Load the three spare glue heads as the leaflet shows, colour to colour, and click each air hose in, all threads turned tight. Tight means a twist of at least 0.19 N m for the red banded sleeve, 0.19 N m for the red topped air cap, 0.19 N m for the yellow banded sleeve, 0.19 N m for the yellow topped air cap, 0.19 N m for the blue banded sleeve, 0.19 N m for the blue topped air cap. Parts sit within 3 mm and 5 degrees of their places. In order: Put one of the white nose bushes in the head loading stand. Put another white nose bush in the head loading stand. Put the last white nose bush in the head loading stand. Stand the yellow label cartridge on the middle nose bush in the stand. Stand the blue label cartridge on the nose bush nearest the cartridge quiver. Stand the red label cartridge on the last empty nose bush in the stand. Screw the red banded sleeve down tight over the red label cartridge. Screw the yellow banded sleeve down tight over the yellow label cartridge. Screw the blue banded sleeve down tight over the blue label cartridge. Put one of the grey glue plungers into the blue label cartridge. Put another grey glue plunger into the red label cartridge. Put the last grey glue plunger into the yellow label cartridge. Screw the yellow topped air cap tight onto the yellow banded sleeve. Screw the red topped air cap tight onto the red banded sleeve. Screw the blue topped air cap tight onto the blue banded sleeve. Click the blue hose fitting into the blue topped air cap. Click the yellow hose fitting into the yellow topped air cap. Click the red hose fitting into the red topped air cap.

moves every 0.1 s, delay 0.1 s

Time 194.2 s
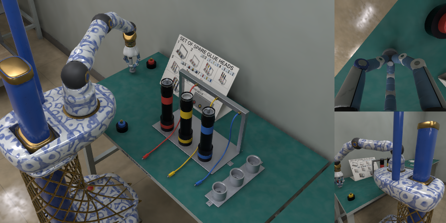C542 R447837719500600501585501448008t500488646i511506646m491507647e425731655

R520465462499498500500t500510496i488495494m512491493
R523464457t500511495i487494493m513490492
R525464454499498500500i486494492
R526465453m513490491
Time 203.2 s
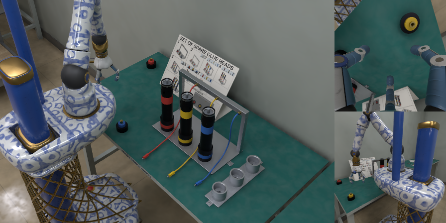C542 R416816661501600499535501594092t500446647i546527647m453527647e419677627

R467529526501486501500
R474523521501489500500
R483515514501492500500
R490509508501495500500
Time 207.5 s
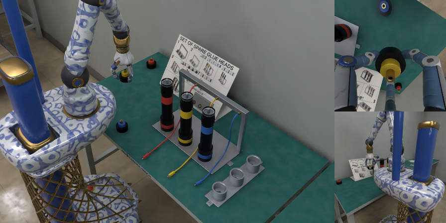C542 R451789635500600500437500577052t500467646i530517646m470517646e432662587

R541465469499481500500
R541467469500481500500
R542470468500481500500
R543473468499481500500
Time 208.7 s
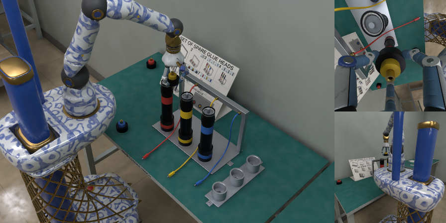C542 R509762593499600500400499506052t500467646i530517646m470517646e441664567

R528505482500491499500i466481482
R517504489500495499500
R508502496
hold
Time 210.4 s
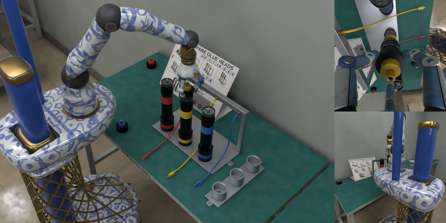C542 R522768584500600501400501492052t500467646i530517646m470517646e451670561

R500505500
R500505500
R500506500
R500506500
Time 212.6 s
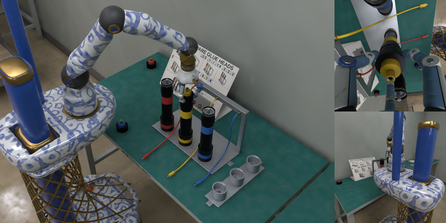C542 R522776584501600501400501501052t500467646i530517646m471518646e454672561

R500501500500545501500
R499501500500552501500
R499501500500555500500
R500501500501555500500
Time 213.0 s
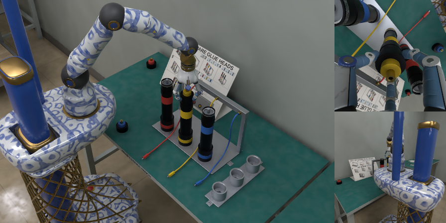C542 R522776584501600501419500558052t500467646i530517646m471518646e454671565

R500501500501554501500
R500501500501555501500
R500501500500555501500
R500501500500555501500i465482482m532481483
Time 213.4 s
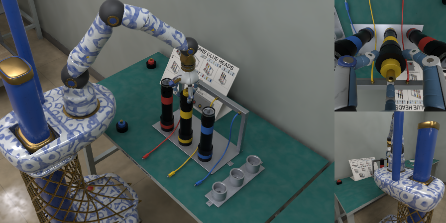C542 R522776584501600501486499599052t500467646i530517646m471518646e453670570

R500501500501555500500
R500500500501556500500
R500500500501555501500
R501501500501554501500
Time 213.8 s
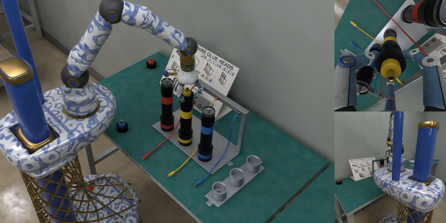C542 R522776584501600501563498577052t500467646i530517646m471518646e452670575

R501500500500555500500
R501500500500555500500
R501500500501554500500
R501500500501554500500
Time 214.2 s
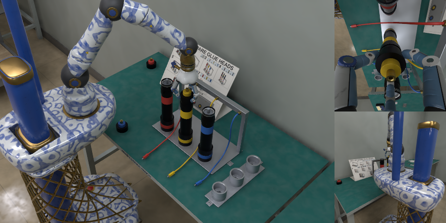C542 R522776584501600501600499507052t500467646i530517646m471518646e452670580

R501500499500554500500
R501500499500555501500
R501500499501554500500
R501500499501555500500
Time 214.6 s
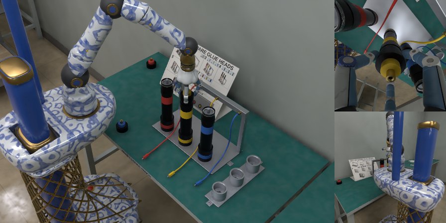C542 R522776584501600501575500434052t500467646i530517646m471518646e452671585

R500500499500555500500
R500500499500555501500
R500500499500555501500
R500500499500555500500t500526490i465483481m532481483
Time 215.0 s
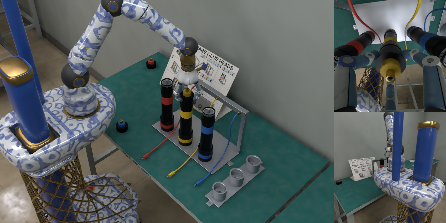C542 R522776584501600501503501400052t500467646i530517646m471518646e452672590

R500500499500555500500
R500500499501555500500
R500499499501555501500
R499499499500553501500
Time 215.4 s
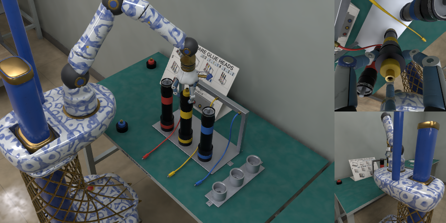C542 R522776584501600501429502430052t500467646i529518646m470517646e452673595

R500499500500548501500
R499499500500539500500e500503508
R500499500500522500500
R500499500500508500500
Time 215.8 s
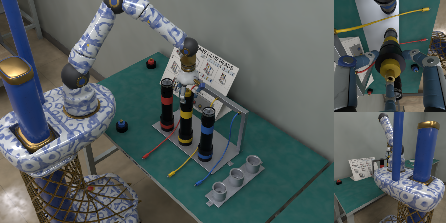C542 R522776584501600501400501492052t500467646i529518646m470517646e452675601

Ri466482482m534483482
hold
Rt500520493i474486488m527486488
R499500500t500507498i490495497m510495497
Rt500499500i500500501m499500500
R500501500t500499500i501501500
R500502500500497500500t500499500i501501500m499501500
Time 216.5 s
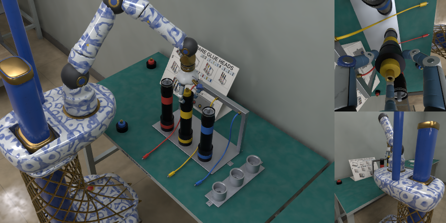C542 R522776584501600501400501499055t500465646i531518647m468518646e452675601

R500502500500484500500t500498500i501501500m499501500
R500501500500469500500t500494500i505502500m496503500
R500500500500456500500t500493500i505502500m495503500
R500499500500448499500t500496500m497502500
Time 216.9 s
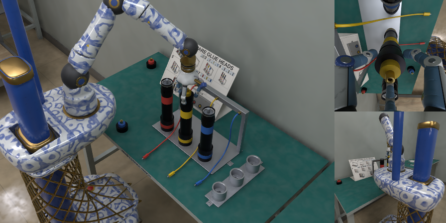C542 R522777584501600501405501468062t500461646i533520647m466519646e452675599

R500499500500445499500
R499500500500445499500
R500500500500445499500
R500499500500445499500
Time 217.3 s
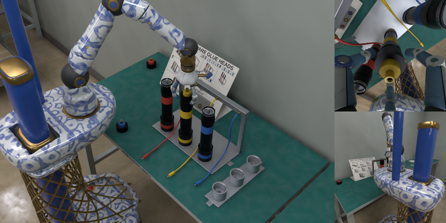C542 R522777584501600502458502409068t500458646i536521647m463521646e452673593

R500499500500445499500
R500500500500446499500
R500500500499446500500
R500500499499445500500
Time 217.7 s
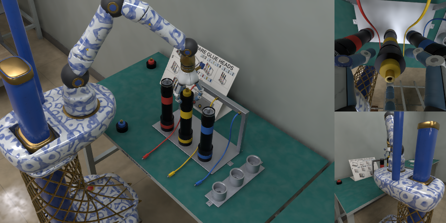C542 R522777584501600501538501407068t500458646i536521647m464521646e452671587

R500500499500445499500
R500500500500445499500
R500499500500445500500
R500500500500444500500
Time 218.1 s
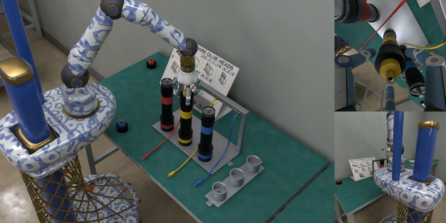C542 R522777584501600501593499464068t500458646i536521647m464521646e452670583

R500500500500444499500
R500500500500445499500
R500500500499445500500
R500500500499445500500
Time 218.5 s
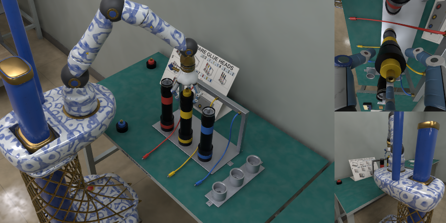C542 R522777584501600501590498544068t500458646i536521647m464521646e453670578

R500500500500445500500
R500500500500445500500
R500500500500445499500
R500500500500445499500
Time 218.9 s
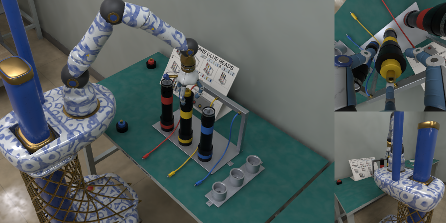C542 R522777584501600501529499596068t500458646i536521647m464521646e453670573

R499499500500445499500
R500500500500445500500
R500500500499445500500
R500500500499445499500
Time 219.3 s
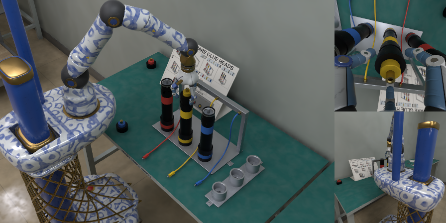C542 R522777584501600501450499587068t500458646i536521647m464521646e454671569

R500500500500444499500e501502484
R500500500500446500500
R500500500500453500500
R500499500500461499500
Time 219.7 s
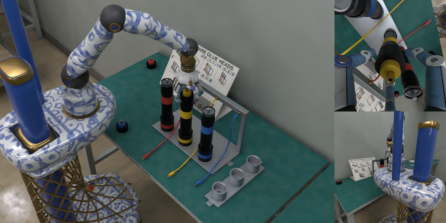C542 R522777584501600501403500524068t500458646i536521647m464521646e455672563

R500500500500476499500
R500500500500492500500
hold
hold
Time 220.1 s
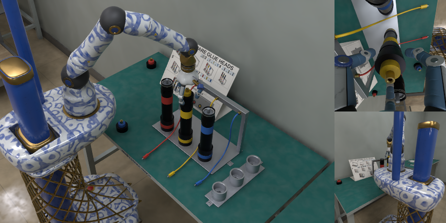C542 R522777584501600501400501495068t500458646i536521647m464521646e455672560

Rt500502500i498498500m502499500
Rt500505500i496497500m504498500
hold
Rt500504500i496498500m504498500
Rt500504500i495498500m504498500
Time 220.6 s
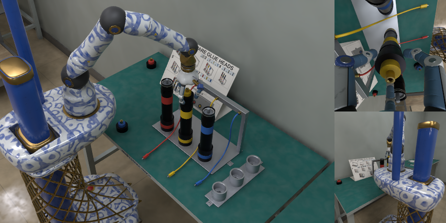C542 R522777584501600501400501495059t500463646i533519647m467519646e455672560

Rt500504500i495498500m504498500
Rt500504500i499500500m500501500
Rt500509498i488493496m512493497
Rt500519494i475485489m525486490
Rt500527489i466480481m534480482
R500500500500501500500
R500500500500506500500
R499500500500513500500i467482483m533482483
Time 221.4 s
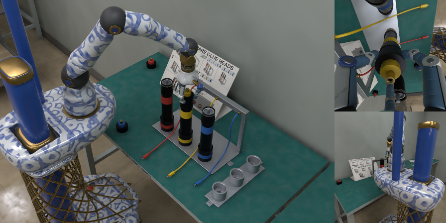C542 R522777584501600501400501496052t500467646i530517646m470517646e455672560

R499500500500523500500t500525489
R500500500500533501500
R500500500501543501500
R499500500500550500500
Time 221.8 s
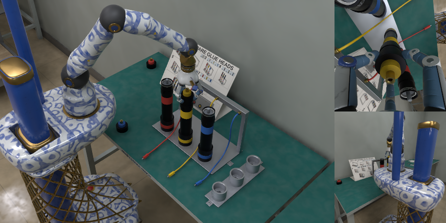C542 R522777584501600501404501528052t500467646i530517646m470517646e455672563

R499500500500553500500
R500500500500552501500
R500500500501552501500
R500500500501553500500
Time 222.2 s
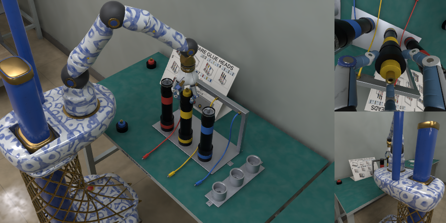C542 R522777584501600501450500587052t500467646i530517646m470518646e454671568

R500499500500553500500
R500499501500553501500
R500499501500553501500
R500499500501553500500
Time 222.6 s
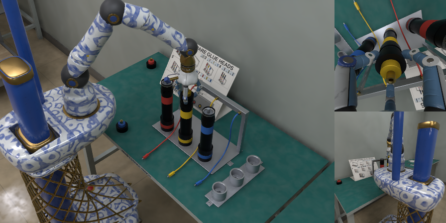C542 R522777584501600501526499597052t500467646i530517646m470518646e453670572

R501499500501553500500i466483482m532481483
R501499500500553501500
R501499500500553501500
R501499500501553500500
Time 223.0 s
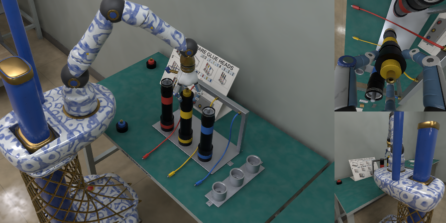C542 R522777584501600501581498558052t500467646i530517646m470518646e453670577

R501499500501553500500
R501499500500553501500
R501499499500554501500
R501499499500553500500
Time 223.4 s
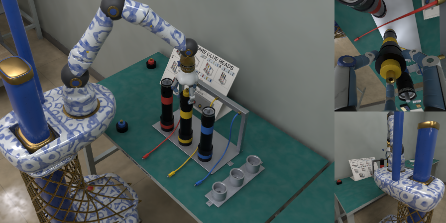C542 R522777584501600501596500473052t500467646i530517646m470517646e453671582

R500499499501553500500
R500499499501553500500
R500499499500554500500
R500499499500553501500
